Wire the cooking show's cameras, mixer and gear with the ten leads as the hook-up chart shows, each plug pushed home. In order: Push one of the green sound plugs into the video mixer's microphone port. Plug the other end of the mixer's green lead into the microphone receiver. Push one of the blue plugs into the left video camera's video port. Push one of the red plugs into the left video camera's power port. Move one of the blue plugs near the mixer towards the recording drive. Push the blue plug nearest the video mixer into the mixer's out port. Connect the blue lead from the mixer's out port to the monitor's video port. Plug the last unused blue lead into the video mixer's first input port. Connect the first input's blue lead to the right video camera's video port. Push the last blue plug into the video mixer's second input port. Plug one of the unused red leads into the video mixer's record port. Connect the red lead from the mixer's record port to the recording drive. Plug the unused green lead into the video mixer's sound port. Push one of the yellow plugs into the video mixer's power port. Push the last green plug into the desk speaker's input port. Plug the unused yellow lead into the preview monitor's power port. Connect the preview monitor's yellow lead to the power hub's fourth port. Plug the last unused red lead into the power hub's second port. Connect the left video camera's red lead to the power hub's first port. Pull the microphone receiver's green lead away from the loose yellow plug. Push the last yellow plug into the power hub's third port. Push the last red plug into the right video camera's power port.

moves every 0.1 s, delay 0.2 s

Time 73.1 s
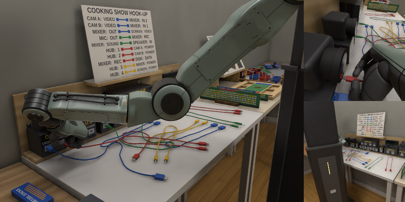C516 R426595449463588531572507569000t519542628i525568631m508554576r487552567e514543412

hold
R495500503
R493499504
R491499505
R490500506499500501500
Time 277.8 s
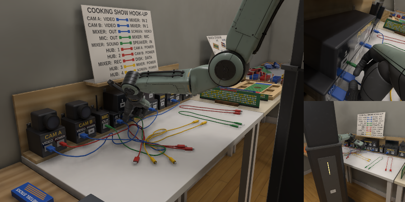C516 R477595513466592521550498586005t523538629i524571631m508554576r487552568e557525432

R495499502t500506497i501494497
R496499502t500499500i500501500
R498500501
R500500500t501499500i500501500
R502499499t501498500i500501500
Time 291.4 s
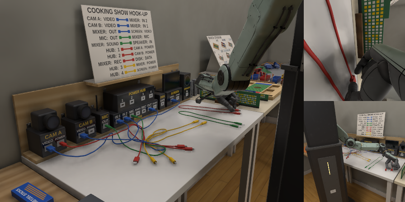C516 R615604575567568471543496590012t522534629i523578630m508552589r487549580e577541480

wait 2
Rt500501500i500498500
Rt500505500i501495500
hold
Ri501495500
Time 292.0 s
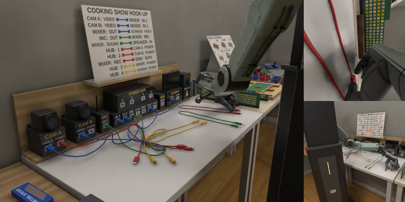C516 R614604574567568471541498591012t522534629i523578630m508552589r487549580e577542479

Ri500495500
Rt500501500i500495500
Rt500497500i500499500
Rt501507496i502493496m500500498r500500498
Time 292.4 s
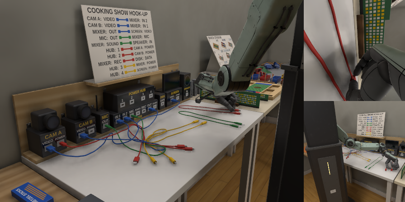C516 R614604574567568471541498591004t522539629i524572631m508552589r487549580e577542479

Rt502516491i503485490m500500496r500500496
Rt503523487i504480487
Rt503521488m500500496r500500496
Rt503524487i505478486m500500496r500500497
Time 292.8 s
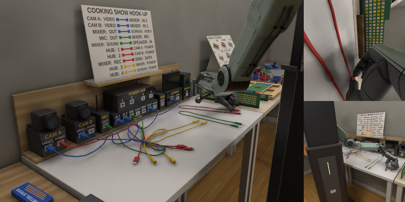C516 R614603574567568471541498591003t523539628i524570630m508552587r487549578e577542479

Rm500500496r500500497
Ri505477486m500500496r500501497
Rt503523487i505477485m500500496r500501497
R500499500
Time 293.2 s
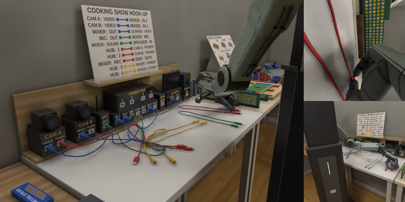C516 R614603574567568471541498591002t523540628i524570631m508552582r487549573e577542479

R500497500m500501497r500501497
R500491500
R500487499
R500488499m500501499r500501498
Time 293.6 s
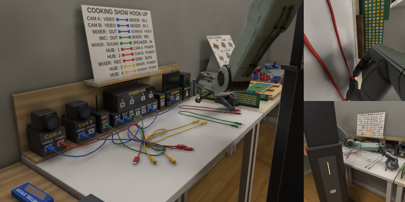C516 R614603574567568471541498591002t523540629i524570631m508553578r487550570e577542479

R500491500
R500494500
hold
hold
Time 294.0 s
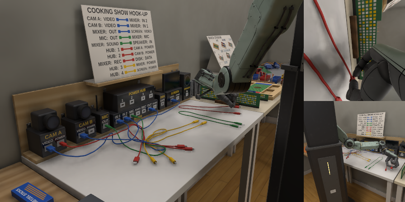C516 R614598574567568471541498591003t523540629i524570631m508554576r487551567e577543477

hold
R499495500500498500500
R498490500500495500500
R494486500500489500500
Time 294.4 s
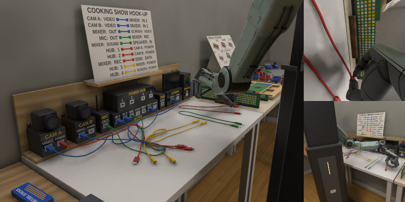C516 R614597574568568471541498591003t523540629i524570631m508554576r487551567e577543477

R491483500500482500500
R488481500500477500500
R487482499500474500500
R484483497500472500500
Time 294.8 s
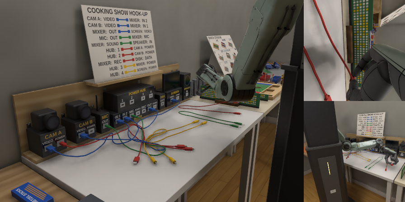C516 R611590575572568486520498598003t523540629i524570631m508554576r487551567e578549469

R480485495500472500500
R476486492501472500500
R473487490501472500500t503525486i505476484
R471488489500472500500
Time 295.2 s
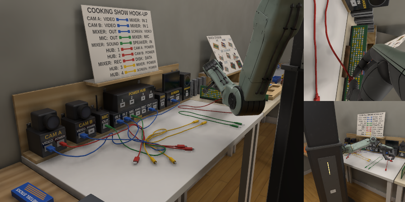C516 R602583575571568517478498598002t522540629i524569631m508554576r487551567e581557454

R470489489499472500500
R469491487499473501500
R468493485500473501500
R467496481500473501500t503518490i503483489
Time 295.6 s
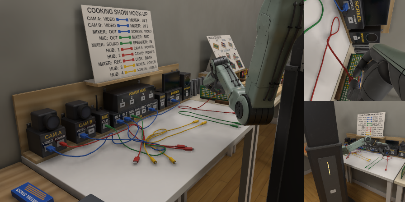C516 R588577571558568546439498579000t522542628i525568632m508554576r487551567e583561442

R465498478500474501500
R471499482499480501500
R486501491499490501500t504519489i504482488
Ri504481488
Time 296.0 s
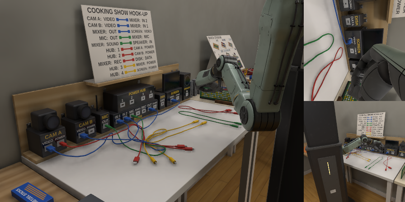C516 R573575563536567565413498550000t522549626i526561628m508554576r487551567e585562434

Rt504520488i504481487
Rt503518490i504483489m500501498r499501499
Rt502514492i503488491m500501497r500501497
R500500500500501500500t502511493i503490493m500500498r500501498
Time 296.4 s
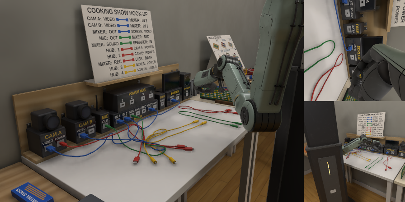C516 R570575562532568566411498545000t522549627i526560629m508554576r487551567e585563433

R501500500498506501500t501501497i501501497m500498503r500498503
R502500501496512502500t500487502i499516501m500498510r500499508
R504499502495518504500t500480503i498525502m500498514r500497514
R505499502494524505500t500480504
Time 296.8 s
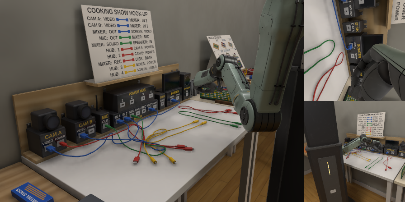C516 R571575562535570562414497551000t522548625i526562628m508553576r486551567e585563433

R506500503493527506500t500489501i498510501m499500507
R506500503493529507500t500497500
R507499503494530509500i499499500
R507499503495531510500t500501500i500499500
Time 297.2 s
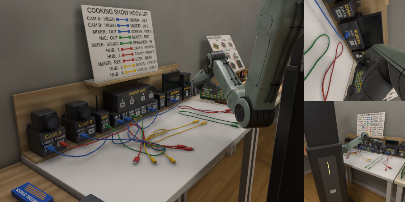C516 R574576562548579539439497579022t522528629i523585631m508552589r486549579e582561438

R507500502495531510500i500499500
R506499502497531510500t500501500i500499500
R507499502499531510500
R507500502500531511500t500501500
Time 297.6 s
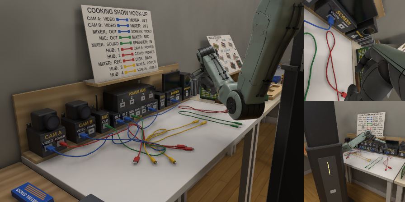C516 R577576562546588510483498598021t522528629i523584631m507552590r486549579e578558449

R507500502501531511500t500501500i500499500
R507500501502531510500
R507500501503531510500
R506500502505531510500
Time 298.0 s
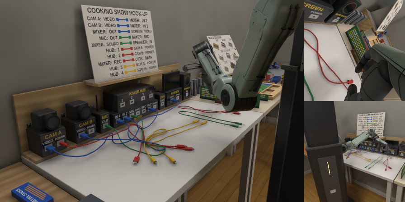C516 R580577562531595492531498595019t522529629i523583631m507552590r486549579e576554458

R506500502506531509500
R507500501507531508500
R507500501508531507500
R506500501509531505500
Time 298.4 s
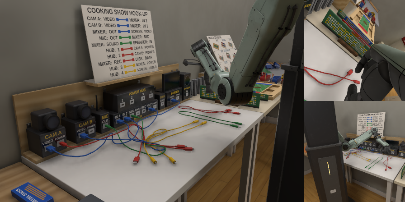C516 R582577563511599490572499569019t522529629i523583631m507552590r486549579e574551465

R506500501509531504500
R505500501510530504500
R506501502511531502500
R508502503511531501500
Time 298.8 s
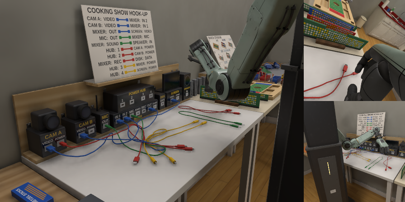C516 R584577564500600502596499527019t522529629i523583631m507552590r486549579e574548470

R514508505510531500500
R520516507510531499500
R525522509510529497500
R528526510509526496500
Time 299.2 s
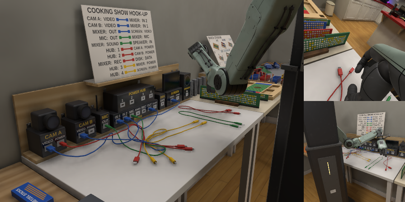C516 R589580566504598518598500479019t522529629i523583631m507552590r486549579e573544475

R526528509507522497500
R520529507506517497500
R512525504504511498500
R504517501
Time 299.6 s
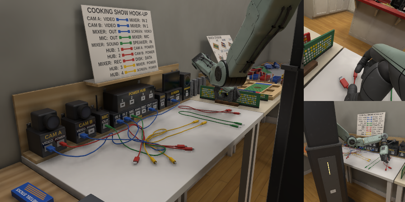C516 R602592571518595526583500444019t522529629i523583631m507552590r486549579e575538483

R500509500
R500503500500500500500
R500500500
hold
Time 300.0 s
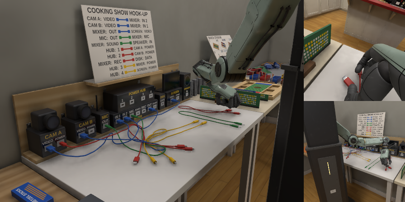C516 R604599571521594527579500439019t522529629i523583631m507552590r486549579e576535487

hold
R500503501
R501507502500501500500
R502511503
R503514503500501500500
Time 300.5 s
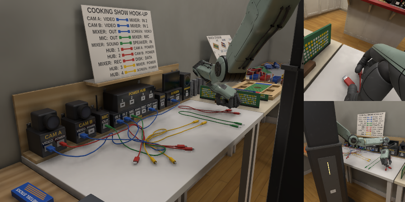C516 R604599572521594527579500439019t522529629i523583631m507552590r486549579e576534487

R502511502
R500507501
R500504501
R500501500
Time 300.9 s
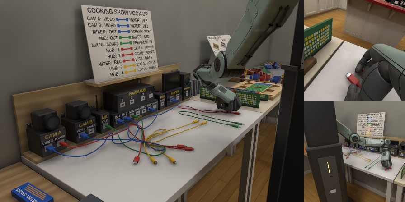C516 R605605573521594526578500437019t522529629i523583631m507552590r486549579e576531491

hold
hold
hold
Rt500503500i500496500
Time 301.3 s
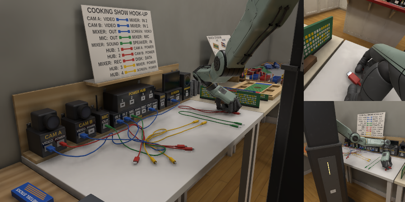C516 R605606573521594527578500438019t522529629i523583631m507552590r486549579e576530492

Rt500505500i500495500
Ri501495500
Ri501495500
Ri501495500
Rt500502500i500495500
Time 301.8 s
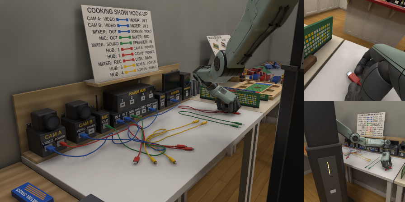C516 R605606573521594527578500438012t522534629i523578631m507552590r486549579e576530492

Rt500503500i500495500
Rt500504500i500494500
Rt501504498i501495497m500500499
Rt502512493i503488492m501500496r500500497
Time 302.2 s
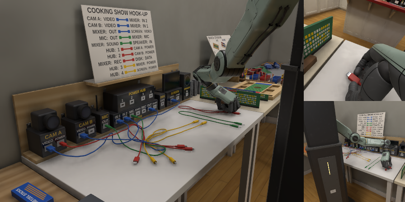C516 R605606573521594527578500438007t522536629i524573631m507552590r486549579e576530492

Rt503521489i504481487
Rt503521489i504481488m500500496r500500496
Rt503522489i503479488m500500496r500500497
Rt503523488m500500496r500500497
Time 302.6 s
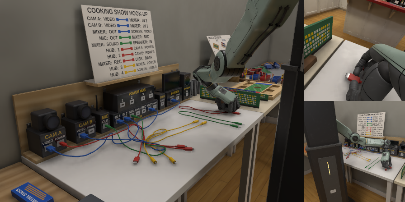C516 R605606573521594527578500437003t522539628i526570629m508552586r486549577e576530492

Ri504478487m500500496r500500497
Ri504478486m500500496r500501497
hold
Rm500500496r500501497
